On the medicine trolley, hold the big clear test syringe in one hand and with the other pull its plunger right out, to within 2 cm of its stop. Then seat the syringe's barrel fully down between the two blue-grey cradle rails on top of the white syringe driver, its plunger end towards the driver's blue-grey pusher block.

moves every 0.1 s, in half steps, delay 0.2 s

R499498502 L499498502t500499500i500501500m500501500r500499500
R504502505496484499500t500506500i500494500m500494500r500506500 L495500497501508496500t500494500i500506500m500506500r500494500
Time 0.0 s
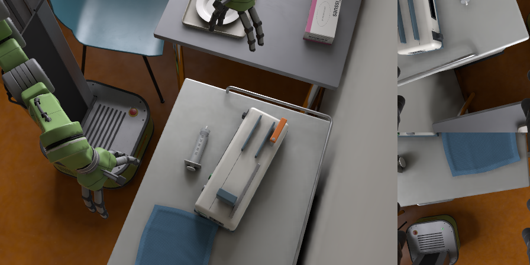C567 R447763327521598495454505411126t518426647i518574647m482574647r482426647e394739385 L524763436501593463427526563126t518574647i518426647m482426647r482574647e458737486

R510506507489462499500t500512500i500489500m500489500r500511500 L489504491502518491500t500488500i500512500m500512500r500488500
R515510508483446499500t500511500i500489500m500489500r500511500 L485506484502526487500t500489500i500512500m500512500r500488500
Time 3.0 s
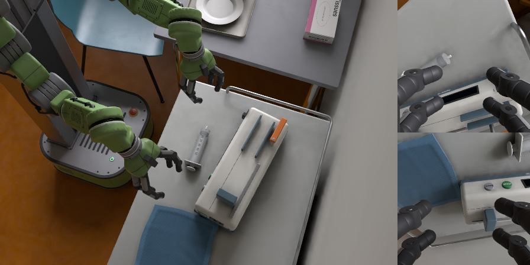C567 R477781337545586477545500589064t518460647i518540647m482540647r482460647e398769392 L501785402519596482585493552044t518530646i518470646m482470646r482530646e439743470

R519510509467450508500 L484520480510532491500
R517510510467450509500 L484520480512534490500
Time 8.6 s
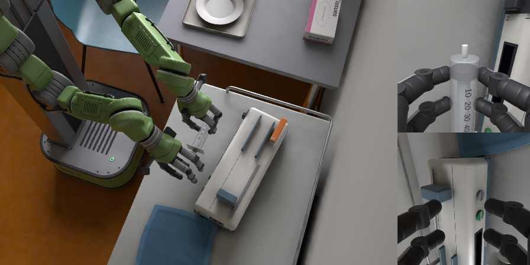C567 R491789347559573466436568536037t518473646i518526645m482526645r482474645e393779403 L506801389537591480581458460023t518519645i518481646m482481646r482519646e436748466

R498498594486512479500t500492502 L539466557487524477500
R499498596486512479500 L535472550488520481500
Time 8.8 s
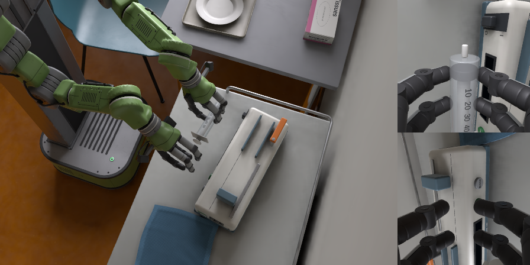C567 R491789355561568460442573536025t518478645i518519644m482519644r482481644e387780408 L511797395542586471573449454023t518519645i518481646m482481646r482519646e434751474

R498498594486512479500 L528478540491516484500
R498498588486512481500 L515488523495510491500
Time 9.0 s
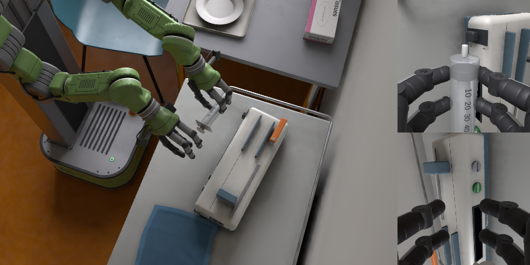C567 R491788365564561454449579534039t518472646i518527646m482527646r482473646e381782411 L515793401546581463564441451023t518519645i518481646m482481646r482519646e432754480

R499500577489510482500
R499500563491508484500
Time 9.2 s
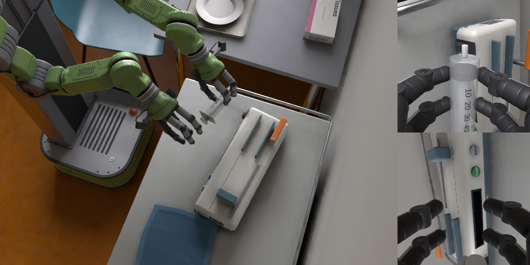C567 R491788375566554448457584532041t518471647i518529647m482529647r482471647e377782412 L518792404548577459559437449023t518519645i518481646m482481646r482519646e432755482

R499500546492506488500
R497498526
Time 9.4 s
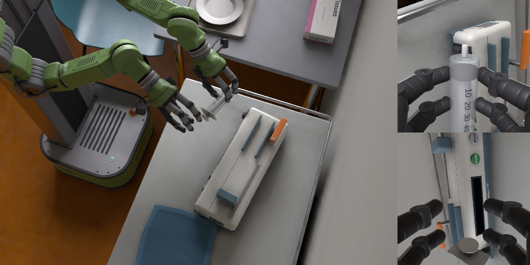C567 R492788383568547443463588530042t518471647i518529647m482529647r482471647e376783413 L518791405548577458558436449023t518519645i518481646m482481646r482519646e432755482

hold
R498498501500500500500
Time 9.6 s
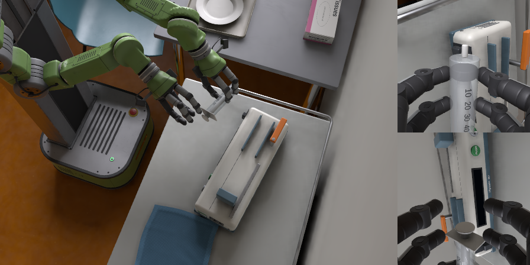C567 R492788387568543441467590528042t518471647i518529647m482529647r482471647e376783413 L518791404548577458558436449023t518519645i518481646m482481646r482519646e432755482

hold
hold
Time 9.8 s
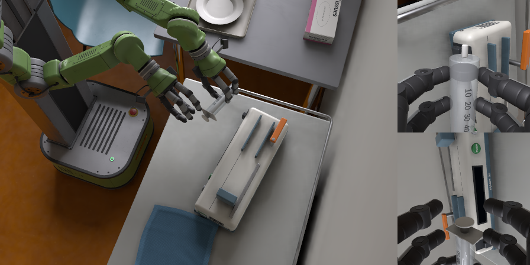C567 R491788387568543441468590528042t518471647i518529647m482529647r482471647e376783413 L518791404548577458558436449023t518519645i518481646m482481646r482519646e432755482

hold
R498500501
L498500499
R498500501
L498498501
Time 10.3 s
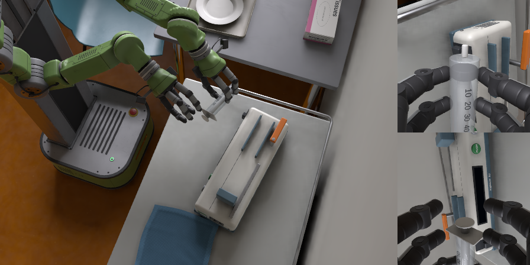C567 R492788387568543441468590528042t518471647i518529647m482529647r482471647e376783413 L518791404548577458558436449023t518519645i518481646m482481646r482519646e432755482

hold
hold
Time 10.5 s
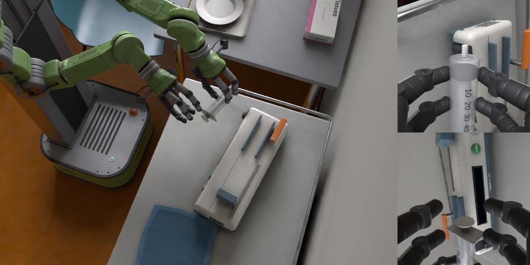C567 R492788387568543441468590528042t518471647i518529647m482529647r482471647e376783413 L518792404548577458558436449023t518519645i518481646m482481646r482519646e432755482

R512506499499500498500
R524514495499500496500
R526516488499500496500
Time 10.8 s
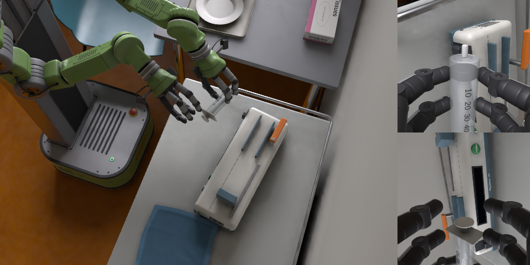C567 R492788387568543441468590528042t518471647i518529647m482529647r482471647e376783413 L518792404548577458558436449023t518519645i518481646m482481646r482519646e432755482

R523512485
R517508487
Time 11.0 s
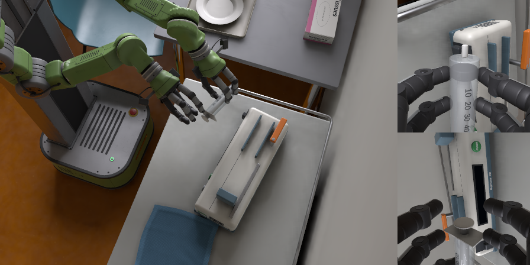C567 R495790386569542440469591528042t518471647i518529647m482529647r482471647e378783413 L518792404548577458558436449023t518519645i518481646m482481646r482519646e432755482

R512506490
R504504493
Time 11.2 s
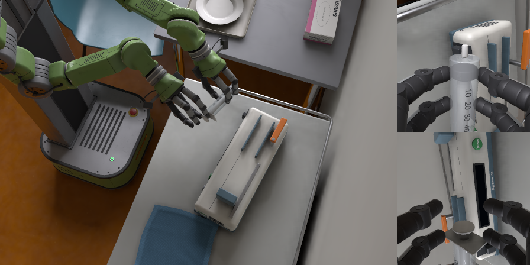C567 R498791384569541440469591528042t518471647i518529647m482529647r482471647e380783413 L518792404548577458558436449023t518519645i518481646m482481646r482519646e432755482

R499500498
hold
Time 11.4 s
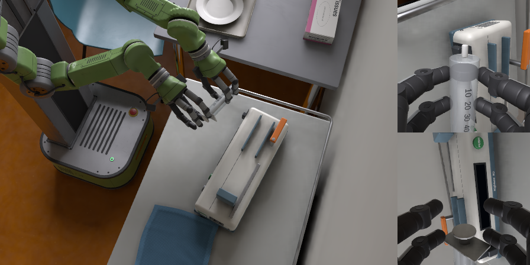C567 R499792383569541440469591528042t518471647i518529647m482529647r482471647e380783413 L518792404548577458558436449023t518519645i518481646m482481646r482519646e432755482

Rt500503500i500497500m500497500r500503500
Rt500508500i500492500m500492500r500508500
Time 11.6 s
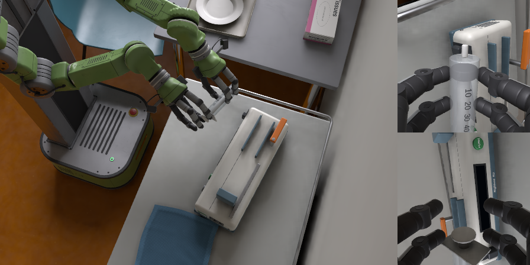C567 R499792383569541440469591528042t518471647i518529647m482529647r482471647e380783413 L518792404548577458558436449023t518519645i518481646m482481646r482519646e432755482

Rt500512500i500488500m500488500r500512500
Rt500503499i500495499m500495499r500505499
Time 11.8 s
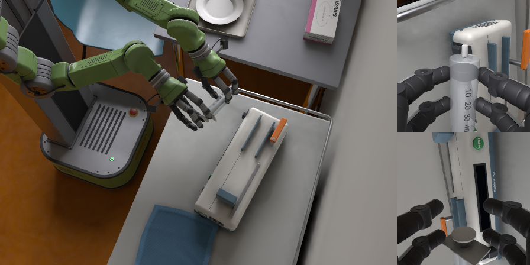C567 R499792383569541440469591528036t518474647i518526647m482526647r482474647e380783413 L518792404548577458558436449023t518519645i518481646m482481646r482519646e432755482

Rt500511497i500484495m500484495r500516495
Rt500503500i500497500m500499500r500501500
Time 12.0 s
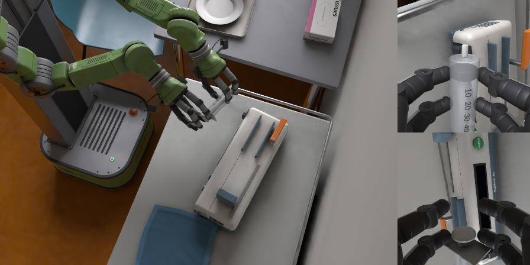C567 R499792383569541440469591528023t518481646i518520647m482520647r482480647e380783413 L518792404548577458558436449023t518519645i518481646m482480646r482519646e432755482

Rt500506499i500492498m500490497r500510497
Rt500511495i500484493m500478491r500522491
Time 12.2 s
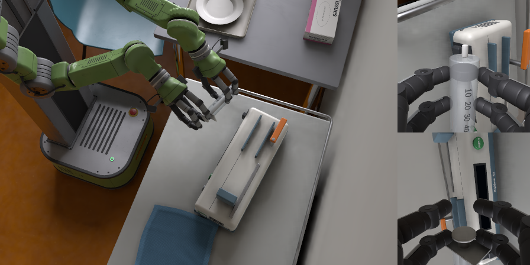C567 R499792383569541441470591528012t518485645i518513644m482519646r482481646e380783413 L518792404548577458558436449023t518519645i518481646m482480646r482519646e432755482

Rt500517491i500475486m500469484r500531484
Rt500512494i500483491m500473488r500527488
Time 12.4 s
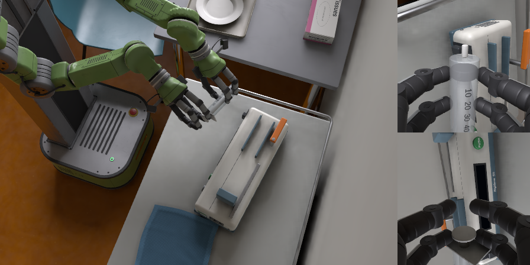C567 R499792383569541441470591528006t518488644i518510643m482518646r482482646e380783413 L518792404548577458558436449023t518519645i518481646m482480646r482519646e432755482

Rt500506498i500491497m500482493r500518493
R489498491t500499501i500502502m500492498r500508498
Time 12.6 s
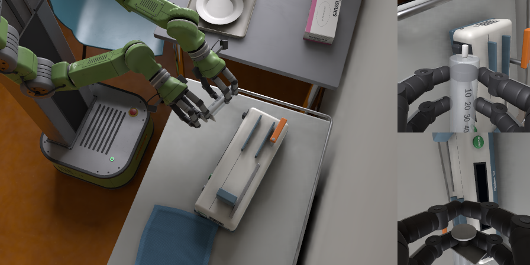C567 R499792383569541441470591528000t518492642i518503640m482512644r482488643e381783413 L518792404548577458558437449023t518519645i518481646m482480646r482519646e432755482

R480498483t500493503i500510505m500500501r500500501
R473500472t500491504i500513506m500504503r500496503
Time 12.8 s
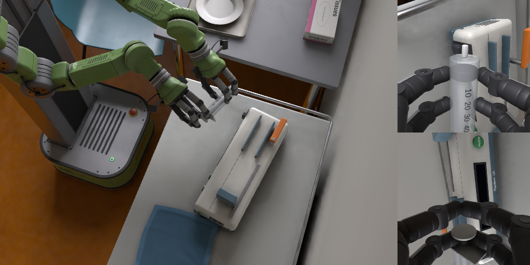C567 R499792383569541441470591528000t518492643i518504641m482512645r482488644e380783413 L518792404547577458558436449023t518519645i518481646m482480646r482519646e432755482

R467500466i500511504m500505502r500495502
R464500462m500505502r500495502
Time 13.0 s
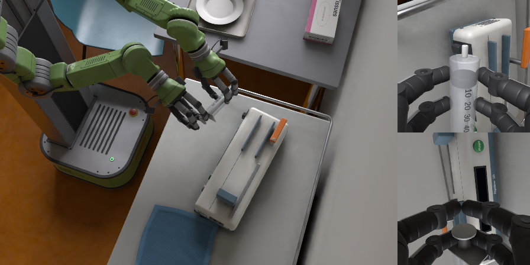C567 R497792381569541441469591528008t518487645i518511645m482513646r482487645e378783413 L518792404547577458558436449022t518519645i518481646m482480646r482519646e432755482

R464500461t500499500
R464500461t500501500i500500501m500503501r500496502
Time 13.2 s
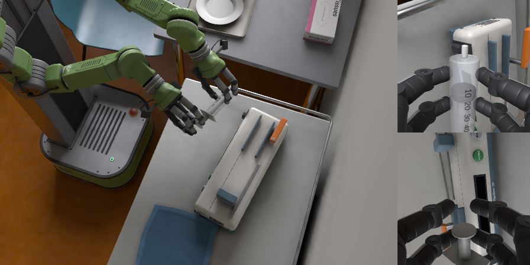C567 R493792377569541441470591528017t518483647i518516646m482516647r482485646e374783413 L518792404548577458558436449022t518519645i518481646m482481646r482519646e432755482

R466498462i500499500m500501500
R470498469i500499500m500499499
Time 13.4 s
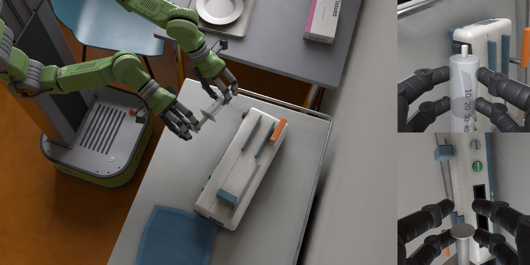C567 R490792373570541441469591528018t518483646i518517647m482518647r482484647e371783413 L518791404548577458558436449022t518519645i518481646m482481646r482519646e432755482

R476498476t500497500i500503500m500501499r500494501
R485500484t500491500i500509500m500507499r500487500
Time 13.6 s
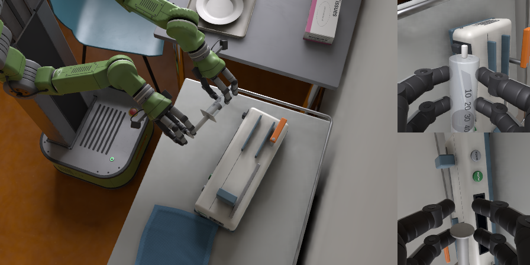C567 R487792370570541441469591528016t518484647i518516647m482518647r482484647e369783413 L518791404548577458558436449022t518519645i518481646m482481646r482519646e432755482

R491500492t500490500i500510500m500509500r500484500
Rm500507500r500484499
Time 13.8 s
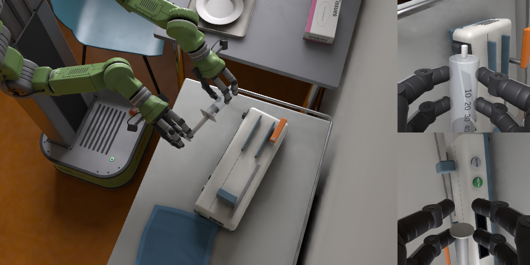C567 R486792368569541441469591528022t518481647i518519647m482519646r482482647e367783413 L518791404548577458558436450022t518519645i518480646m482481646r482519646e432755482

Rr500494499
Rr500502499
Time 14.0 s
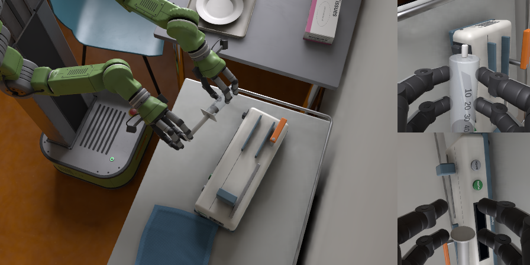C567 R486792368569541441469591528034t518475647i518525647m482525647r482470647e367783413 L518792404548577458558436449022t518519645i518481646m482481646r482519646e432755482

R499498504r500505500
R511498518
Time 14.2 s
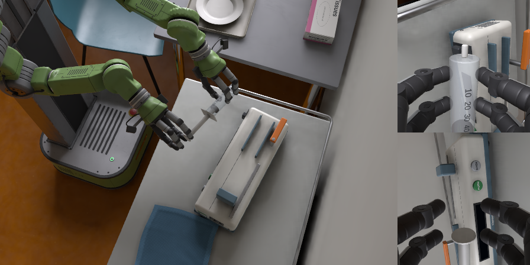C567 R486792368569541441469591528036t518474647i518526647m482526647r482469646e367783413 L518792404548577458558436449022t518519645i518481646m482481646r482519646e432755482

R527498534r500503500
R541498548
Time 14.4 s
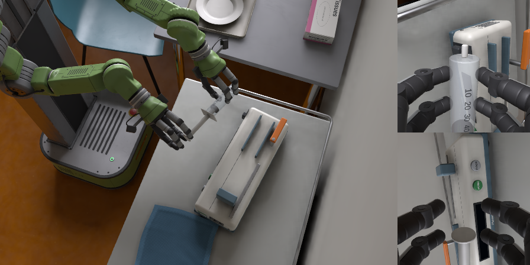C567 R487792369569541440470591528037t518474647i518526647m482526647r482472646e368783413 L518792404548577458558436449022t518519645i518481646m482481646r482519646e432755482

R548498557t500503500i500497500m500497500r500502500
R542498550t500505500i500495500m500495500r500505500
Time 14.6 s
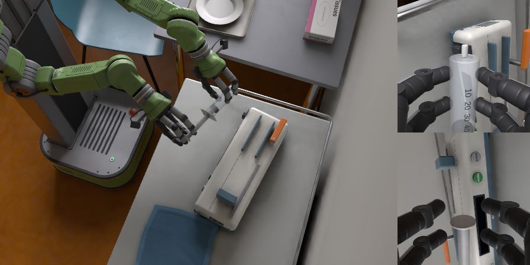C567 R491792374569541440470591528037t518474647i518526647m482526647r482473646e372783413 L518791404548577458558436449022t518519645i518481646m482481646r482519646e432755482

R530496539i500495500
R515498523t500505500i500495500m500495500r500505500
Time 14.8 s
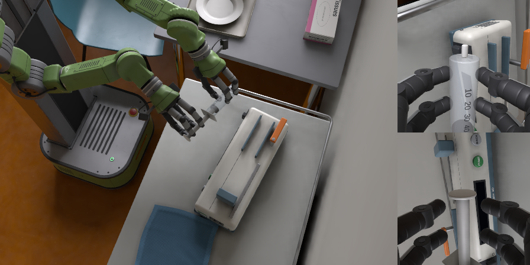C567 R496792379569541440470591528032t518476647i518524647m482524647r482475646e377783413 L518792404548577458558436449022t518519645i518481646m482481646r482519646e432755482

Rt500505500i500495500m500495500r500505500
Rt500505500i500495500m500495500r500505500
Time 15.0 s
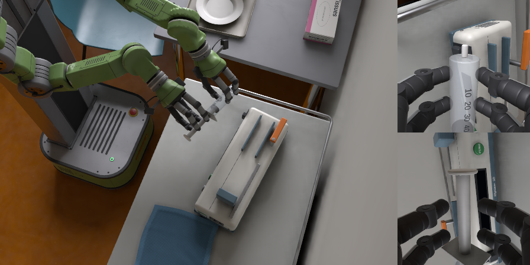C567 R498792382569541440470591528026t518479647i518521647m482521647r482478646e379783413 L518792404548577458558436449022t518519645i518481646m482481646r482519646e432755482

Rt500505500i500495500m500495500r500505500
Rt500505500i500495500m500495500r500505500
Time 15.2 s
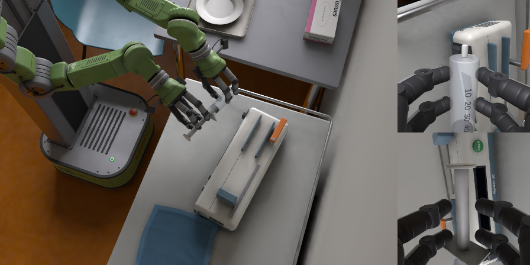C567 R498792382569541440470591528020t518482647i518518647m482518647r482481646e379783413 L518792404548577458558436449022t518519645i518481646m482481646r482519646e432755482

Rt500505500i500495500m500495500r500505500
Rt500505500i500495500m500495500r500505500
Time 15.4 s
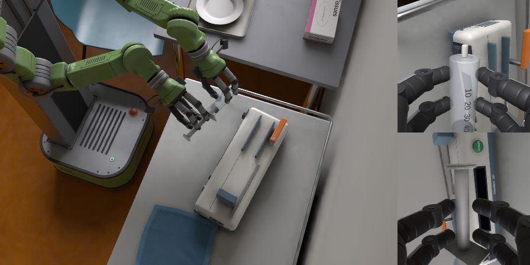C567 R498792382569541440470591528015t518485647i518516647m482516647r482484646e379783413 L518792404548577458558436449022t518519645i518481646m482481646r482519646e432755482

Rt500500499i500494500m500495500r500505500 Lt500484494i500526488m500526488r500475489
Rt500501499i500498499m500499499r500501499 Lt500494498i500509497m500510497r500491497
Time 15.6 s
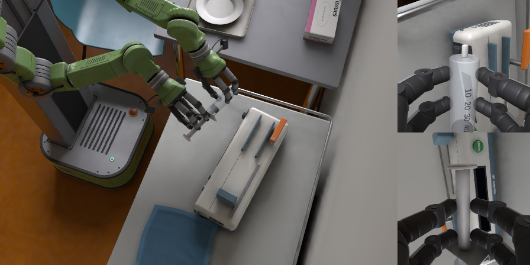C567 R498792382569541440469591528011t518487647i518514647m482514647r482486647e379783413 L518792404548577458558436449022t518519645i518481646m482481646r482519646e432755482

Rt500511495i500486493m500486493r500513494 Lt500501500i500499500m500499500r500501500
R498498501t500521491i500474486m500474486r500526486 Lt500501500i500499500m500499500
Rt500526486i500466479m500466480r500534480 Lt500501500i500499500m500499500r500501500
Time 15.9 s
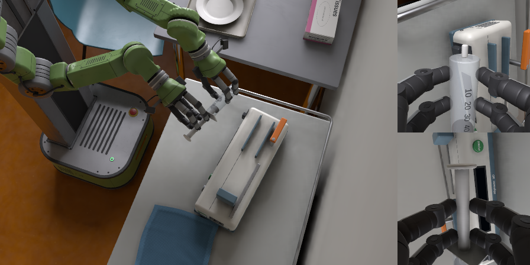C567 R498792382569541440469591528011t518486647i518513647m482513647r482486647e379783413 L518792404548577458558436449024t518520646i518480646m482480646r482520646e432755482

Rt500525487 Lt500502500i500498500m500499500r500502500
Rt500524487r500532481 Lt500506500i500494500m500494500r500506500
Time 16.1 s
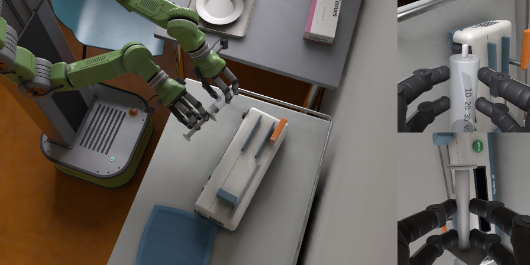C567 R498792382569541440469591528007t518489646i518512646m482512646r482489646e379783413 L518791404548577458558436449028t518522646i518478646m482478646r482521646e432755482

Lt500508500i500492500m500491500r500508500
Lm500493500
hold
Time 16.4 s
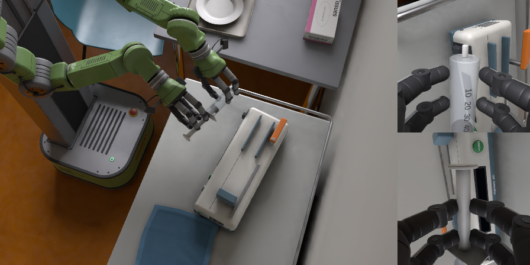C567 R498792382569541440469591528007t518489646i518512646m482512646r482489646e379783413 L518792404548577458558436449034t518525646i518475646m482475646r482524646e432755482

Lt500503500i500497500m500497500r500504500
L492488507t500508500i500492500m500492500r500508500
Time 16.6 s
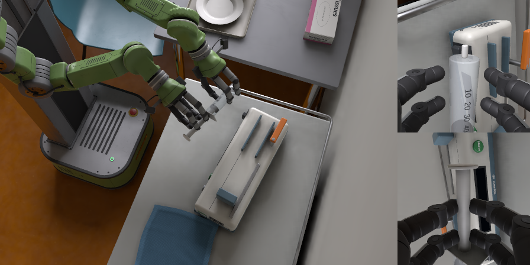C567 R498792382569541440469591528007t518489646i518512646m482512646r482489646e379783413 L518792404548577458558436449043t518530646i518471646m482470646r482529646e432755482

R500498500 L484474515t500513500i500487500m500487500r500513500
R509496489504496505500 L479462529497494497500t500516500i500483500m500484500r500516500
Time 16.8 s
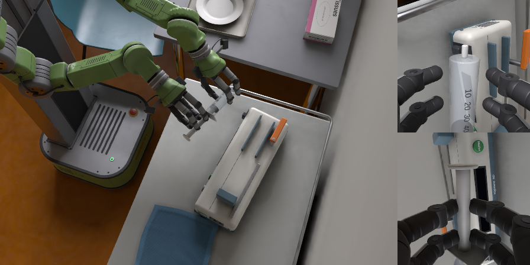C567 R498792382569541440469591528007t518489646i518512646m482512646r482489646e379783413 L518791404548577458558436449045t518531646i518469646m482469646r482531646e431755482

R520496475508494512500 L479454543496488493500
R533494461509490518500 L485456554493482490500i500493500
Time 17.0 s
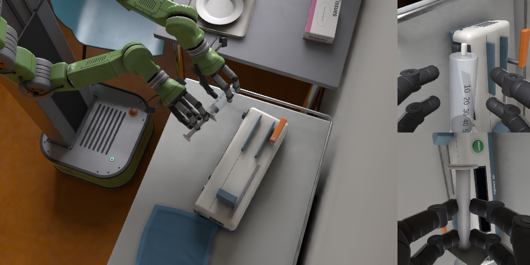C567 R498792382569542441469591528007t518489646i518512646m482512646r482489646e380782413 L516788406548577458558436450062t518539646i518462646m482461646r482538646e429755485

R540496453513488523500 L494462560492478486500r500503500
R545494447515488525500 L501472554492478488500
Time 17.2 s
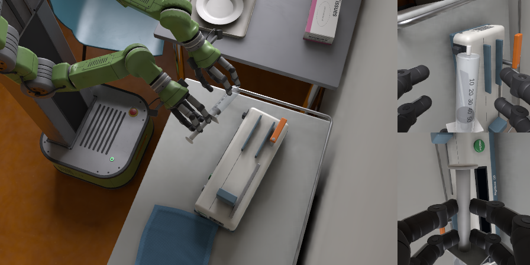C567 R501792378568547444463588530007t518489646i518512646m482512646r482489646e385781412 L514783411553574459559433454078t518547646i518453646m482454646r482546646e425756489

R546494445515486525500 L502478541493482490500
R552496443515486525500 L500488523496488495500
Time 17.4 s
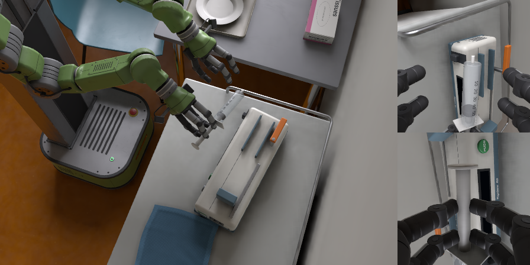C567 R506792373566556450454583532007t518489646i518512646m482512646r482489646e394779410 L514779418560570461558429461080t518548646i518452646m482452646r482547646e421757492

R556498442515486525500
R557500446511490518500 L498498501
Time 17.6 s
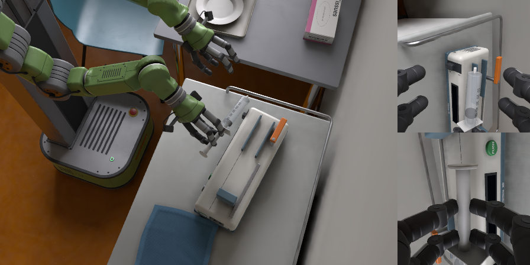C567 R511792367563565457445576534007t518489646i518512646m482512646r482489646e403776407 L515777422564567463558426467080t518548646i518452646m482452646r482548646e419758494

R556504455507494510500
R545508468504498505500
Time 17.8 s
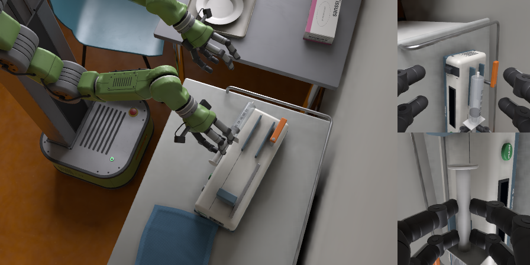C567 R518792361559572463437569535007t518489646i518512646m482512646r482489646e412771402 L515777422565567464559426467080t518548646i518452646m482452646r482548646e419758494

R532508482
R514504492
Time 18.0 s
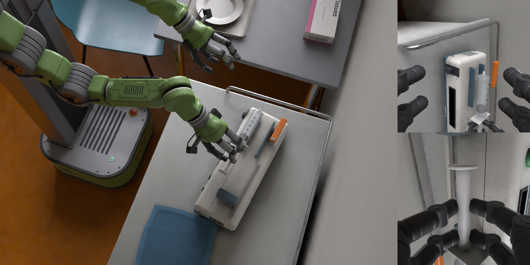C567 R524793356557575466434566535007t518489646i518512646m482512646r482489646e418767399 L515777422565567464559426467080t518548646i518452646m482452646r482548646e419758494

R502500499
hold
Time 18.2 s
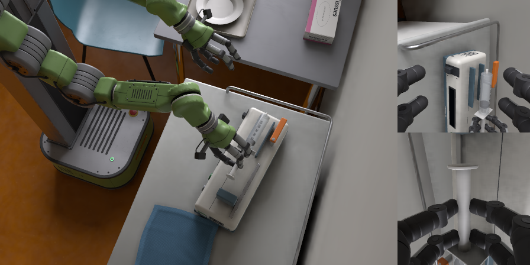C567 R527795355556575466434566535007t518489646i518512646m482512646r482489646e420766398 L515777422565567464559426467080t518548646i518452646m482452646r482548646e419758494

R499498502
R501500502
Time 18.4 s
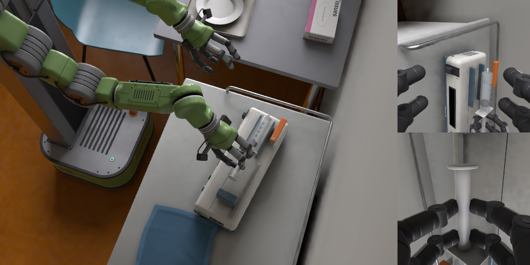C567 R527794354557575466434566535007t518489646i518512646m482512646r482489646e420766398 L515777422565567464559426467080t518548646i518452646m482452646r482548646e419758494

R500510500501498498500
R500518500501496496500
